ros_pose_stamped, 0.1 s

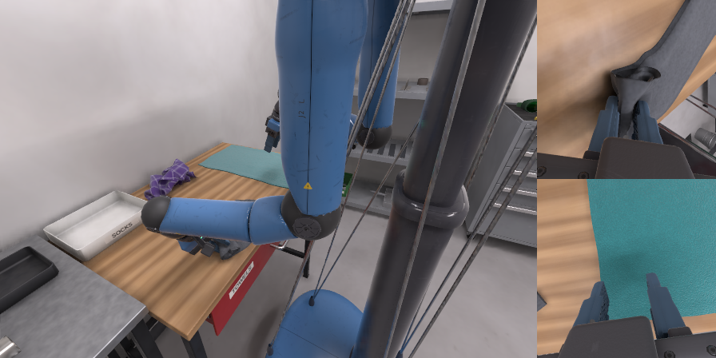R 404 -273 982, 34 1 -94, 2 -100 0, 44. L 330 161 863, -14 -55 -82, -46 -70 55, 20. Base. Camera -49 518 1361, 44 -74 -50, -87 -49 -4
right_pose: {position: {x: 0.4044, y: -0.2734, z: 0.9817}, orientation: {x: -0.985, y: -0.011, z: -0.173, w: 0.001}}
right_gripper: {position: 0.0442}
left_pose: {position: {x: 0.3302, y: 0.1607, z: 0.8630}, orientation: {x: 0.922, y: -0.248, z: 0.005, w: 0.297}}
left_gripper: {position: 0.0200}
base: {forward: 0.0000, left: 0.0000, turn_left: 0.000}

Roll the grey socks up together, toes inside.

right_pose: {position: {x: 0.4053, y: -0.2730, z: 0.9814}, orientation: {x: -0.985, y: -0.010, z: -0.172, w: 0.001}}
left_pose: {position: {x: 0.3301, y: 0.1605, z: 0.8600}, orientation: {x: 0.922, y: -0.248, z: 0.005, w: 0.297}}
left_gripper: {position: 0.0104}
